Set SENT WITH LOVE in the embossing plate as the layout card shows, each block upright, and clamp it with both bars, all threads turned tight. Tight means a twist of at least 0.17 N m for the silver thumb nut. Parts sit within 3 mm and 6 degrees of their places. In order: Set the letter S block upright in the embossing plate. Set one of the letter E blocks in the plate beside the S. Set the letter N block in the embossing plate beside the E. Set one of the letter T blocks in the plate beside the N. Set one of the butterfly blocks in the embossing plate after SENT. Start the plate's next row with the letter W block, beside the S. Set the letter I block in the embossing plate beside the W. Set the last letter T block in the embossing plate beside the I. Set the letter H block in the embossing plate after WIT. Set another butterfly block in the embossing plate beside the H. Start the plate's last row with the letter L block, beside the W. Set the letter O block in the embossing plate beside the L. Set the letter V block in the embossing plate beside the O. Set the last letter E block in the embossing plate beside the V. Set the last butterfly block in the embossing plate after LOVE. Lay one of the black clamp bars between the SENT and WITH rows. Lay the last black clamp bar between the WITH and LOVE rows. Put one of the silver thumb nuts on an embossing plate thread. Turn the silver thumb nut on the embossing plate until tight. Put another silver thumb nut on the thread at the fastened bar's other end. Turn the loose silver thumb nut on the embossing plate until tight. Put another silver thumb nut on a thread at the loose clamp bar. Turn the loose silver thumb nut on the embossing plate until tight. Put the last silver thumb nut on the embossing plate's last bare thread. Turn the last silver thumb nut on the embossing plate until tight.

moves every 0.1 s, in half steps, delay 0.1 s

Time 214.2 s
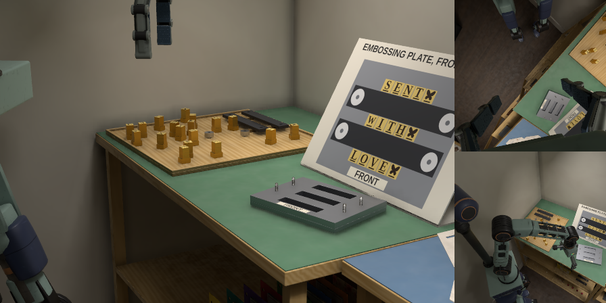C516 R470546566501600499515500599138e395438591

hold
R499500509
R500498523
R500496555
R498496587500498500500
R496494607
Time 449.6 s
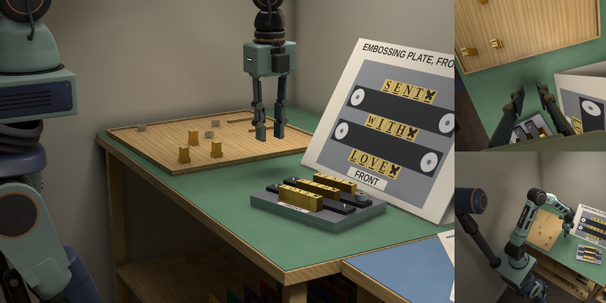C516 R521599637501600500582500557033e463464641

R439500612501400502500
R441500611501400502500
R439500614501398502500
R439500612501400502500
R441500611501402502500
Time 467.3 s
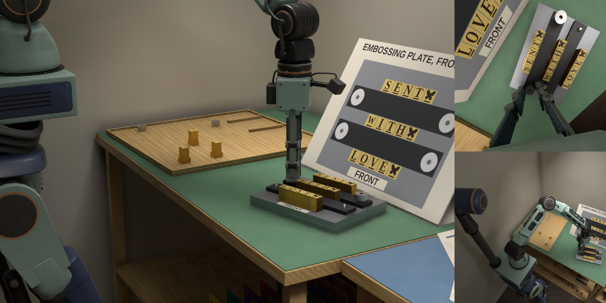C516 R532608595500600500495500400029e478483637

R500500500501382502500
R499500498502380499500
R500500500502380499500
R498500501500380500500
R498500501500380500500
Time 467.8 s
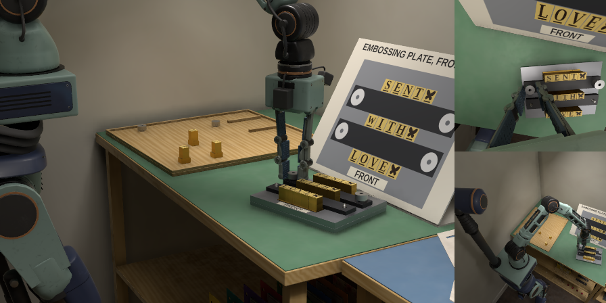C516 R532608595500600500587500452029e477477626

R500500500503382501500
R500500500503382501500
R502500499500380500500
R500498500500380500500
R500500500503382501500
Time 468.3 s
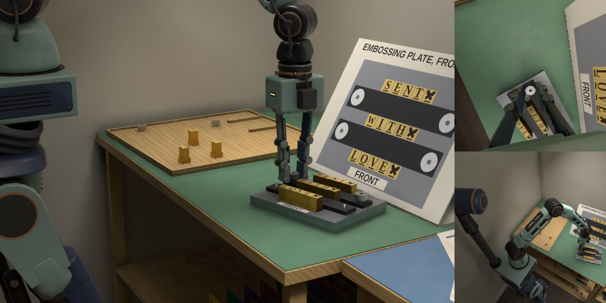C516 R532608595500600500581500558029e476474615

R500500500503382501500
R500500500502382499500
R498500501502380499500
R500500500500380500500
R500500500500382500500
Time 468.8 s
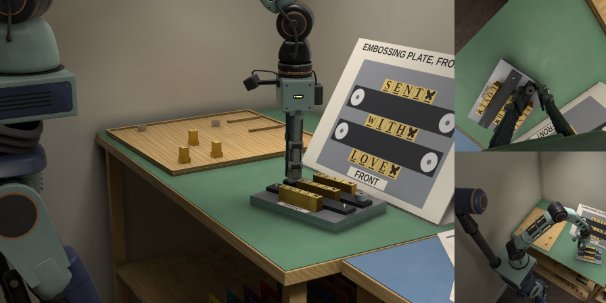C516 R532608595500600500483500599029e474472603

R500500500503384501500
R499500498503382501500
R500500500502382499500
R499500503502382499500
R500500500502382499500
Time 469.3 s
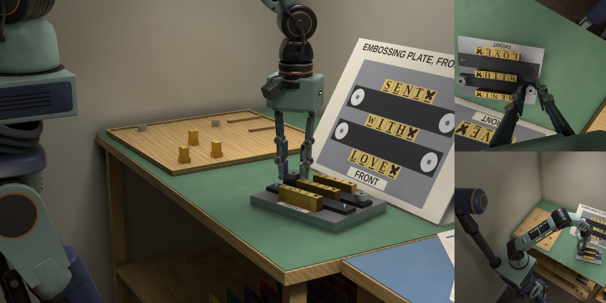C516 R532608595500600500404500529029e473473591

R502502499502384499500
R500500500500382500500
R498500501500390500500
R500500500502432499500
hold
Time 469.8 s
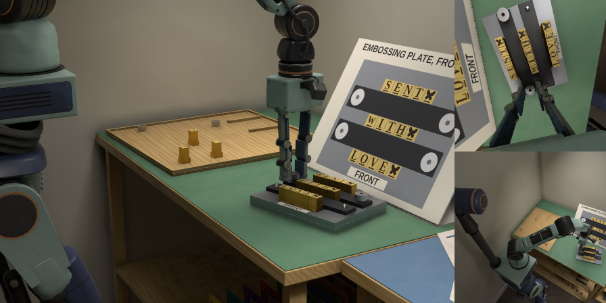C516 R532608595500600500430500428029e471477580

R500500500500498500500
hold
R500500500500508500472
R500502500500550500500
R501500502500594500500
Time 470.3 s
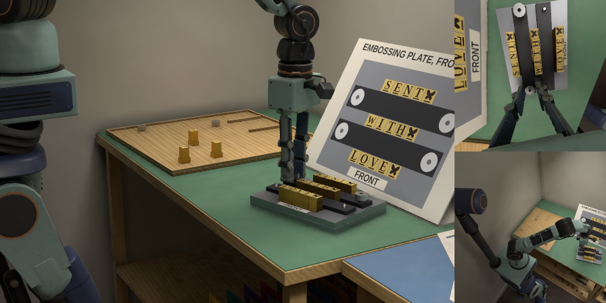C516 R532608595500600500437500422026e470477579

R500500500498616501500
R500500500498618501500
R500500500498620501500
R500500500498620501500
R500500500498618501500
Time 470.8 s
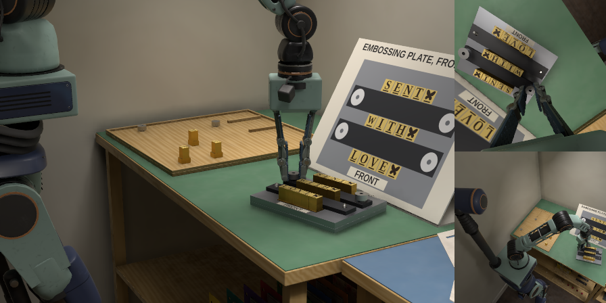C516 R532608595501600501401500512020e472474589

R500500500499620503500
R500500500499620503500
R500500500499618503500
R500500500498618501500
R500500500498620501500
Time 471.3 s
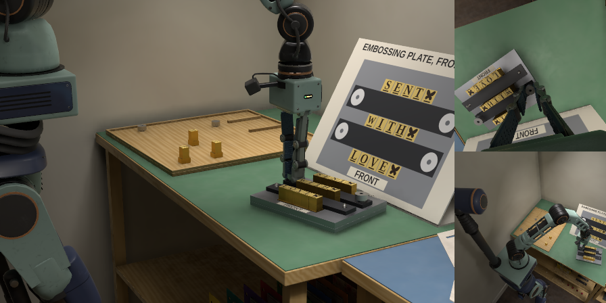C516 R532608595500600501467499594020e474472601

R500500500498618501500
R500500500498620501500
R500500500499620503500
R500500500499620503500
R500500500498620501500
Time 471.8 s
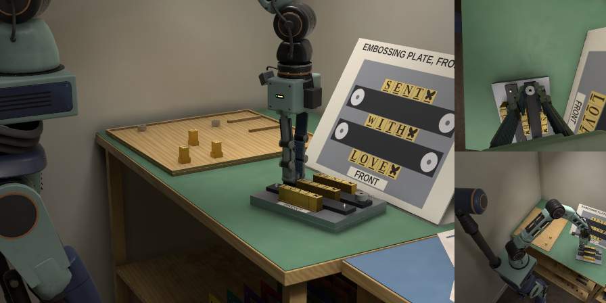C516 R532608595500600501570499571020e476473613

R500500500496620501500
R500500500498618501500
R500500500498620501500
R500500500498620501500
R500500500498620501500
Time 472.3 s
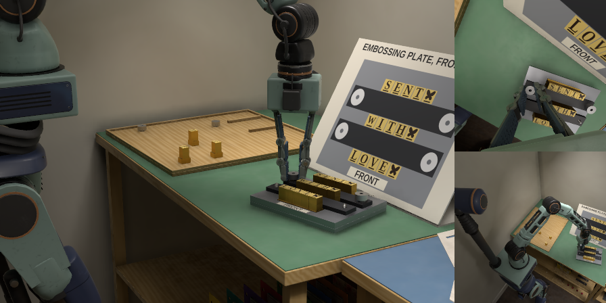C516 R532609595500600501595500468020e477477625

R500500500498620501500
R500500500498620501500
R500500500498622501500
R500500500498618501500
R500500500498620501500
